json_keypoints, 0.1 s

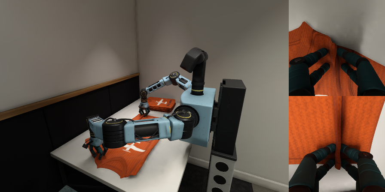R 545 -307 17, 0 0 -100, 100 0 0, 2, tips 19 -8 132, 19 10 132, -19 13 131, -19 -11 131. L 541 289 16, 0 0 -100, 100 0 0, 15, tips 18 6 131, 19 -26 131, -19 -23 131, -19 17 130. Base. Camera -46 777 606, 45 -84 -31, -88 -47 -3
{"right": {"points": [544.5, -307.7, 137.0, 533.8, -307.3, 17.0, 555.9, -307.3, 17.1], "thumb": [18.9, -8.2, 131.9], "index": [18.6, 10.2, 131.8], "middle": [-18.6, 12.6, 130.6], "ring": [-18.6, -11.3, 131.1]}, "left": {"points": [540.5, 289.5, 135.9, 558.4, 289.2, 16.0, 523.0, 289.1, 15.9], "thumb": [18.3, 5.6, 131.0], "index": [18.6, -26.0, 130.6], "middle": [-18.6, -23.1, 130.8], "ring": [-18.6, 17.2, 130.3]}, "base": [0.0, 0.0, 0.000]}

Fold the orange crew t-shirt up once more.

{"right": {"points": [545.0, -308.2, 134.5, 535.1, -308.1, 14.5, 555.1, -308.1, 14.5], "thumb": [18.9, 19.8, 113.9], "index": [18.6, -26.8, 104.8], "middle": [-18.6, -24.4, 105.6], "ring": [-18.6, 25.7, 105.1]}, "left": {"points": [540.7, 290.2, 132.4, 556.8, 289.9, 12.4, 524.8, 289.8, 12.4], "thumb": [18.3, 0.6, 131.0], "index": [18.6, -26.9, 130.8], "middle": [-18.6, -23.8, 131.1], "ring": [-18.6, 18.6, 130.6]}}
